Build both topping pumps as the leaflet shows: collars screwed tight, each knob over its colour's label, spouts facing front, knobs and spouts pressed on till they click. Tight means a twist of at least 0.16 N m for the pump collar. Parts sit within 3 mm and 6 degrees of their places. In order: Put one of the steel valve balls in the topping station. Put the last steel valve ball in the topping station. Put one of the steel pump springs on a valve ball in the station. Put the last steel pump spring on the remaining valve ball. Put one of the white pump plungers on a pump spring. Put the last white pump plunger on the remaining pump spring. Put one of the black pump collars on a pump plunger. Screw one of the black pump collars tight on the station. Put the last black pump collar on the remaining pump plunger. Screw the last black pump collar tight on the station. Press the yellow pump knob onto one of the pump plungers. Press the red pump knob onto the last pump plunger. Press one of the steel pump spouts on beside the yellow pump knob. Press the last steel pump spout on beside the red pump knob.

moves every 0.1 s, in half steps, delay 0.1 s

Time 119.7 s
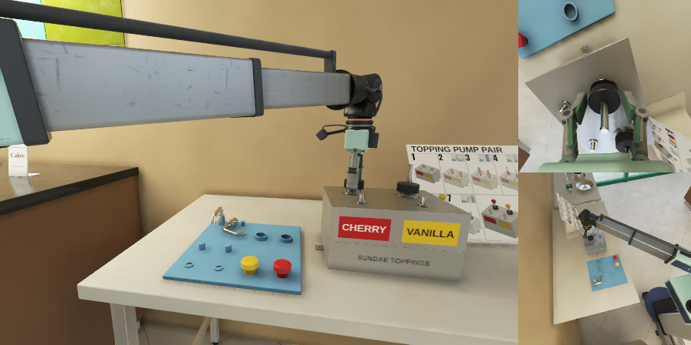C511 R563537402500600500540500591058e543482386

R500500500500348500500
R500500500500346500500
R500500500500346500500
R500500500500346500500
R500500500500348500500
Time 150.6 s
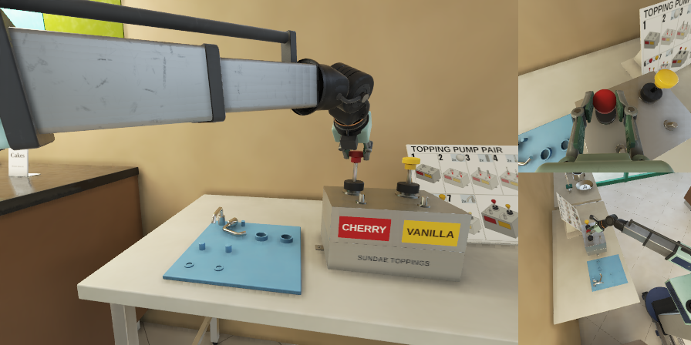C511 R562518401542559569585500448035e518487348

R500514500
R500510500
hold
hold
hold
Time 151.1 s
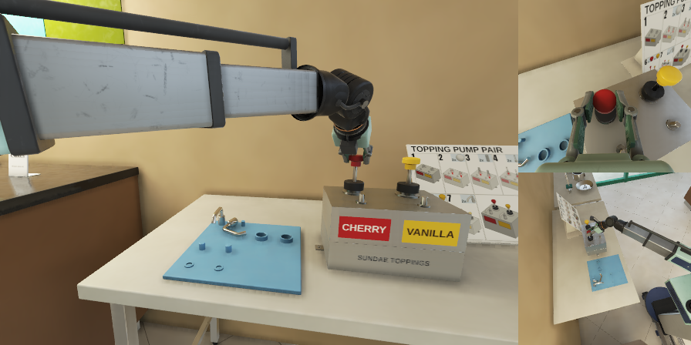C511 R562521401542559569585500448035e518489348

R500502500
R500506500
R500510500
R500512500
R500514500
R500516500
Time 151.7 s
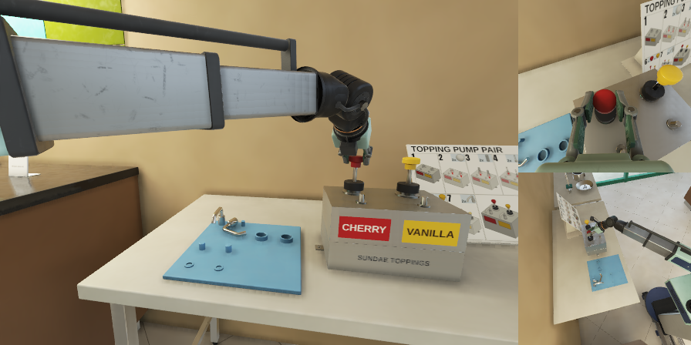C511 R562521401542558570585500448035e518490348

R501518502
hold
hold
hold
R502518503
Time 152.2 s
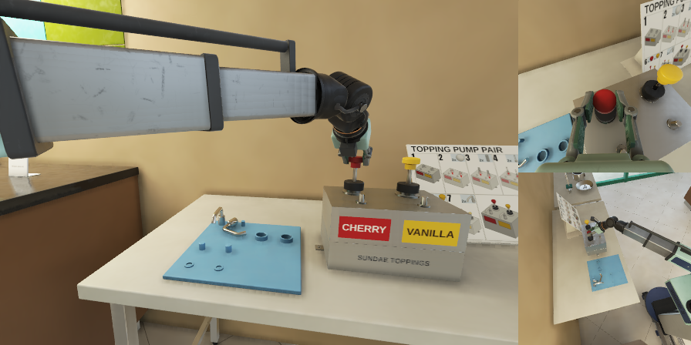C511 R562521401543558570585500448035e518491348

hold
hold
R502512503
R502506503497500502525
R501504502
R501504502
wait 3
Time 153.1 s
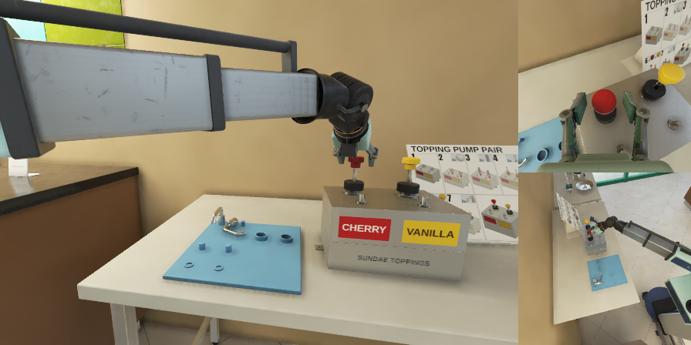C511 R562522401542559569585500448061e518490348

hold
hold
R491470495486484488482
R480442490470468475500
R457432493453450458500
R434448500442436448500
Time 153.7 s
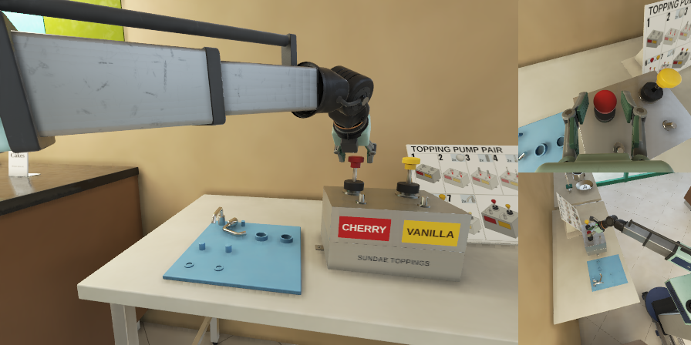C511 R561518401541561568588493453045e518486348

R419476512435424442500
R411500518432418441500
R408518525432414441500
R410532527433414443500
R411536528433412446500
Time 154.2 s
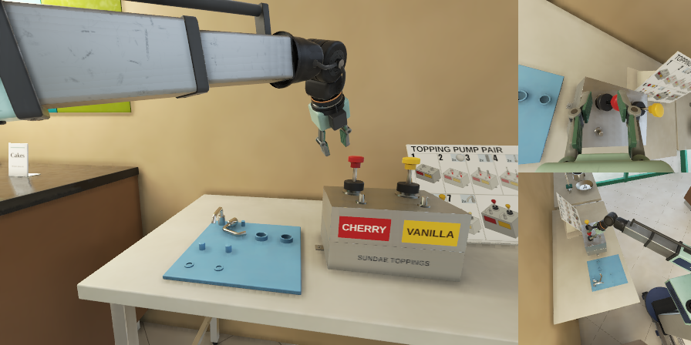C511 R547513403535574558587451510043e507476355

R412538530434410447500
R412540530432408449500
R414540529434406450500
R412540530433404453500
R412540530435404455500
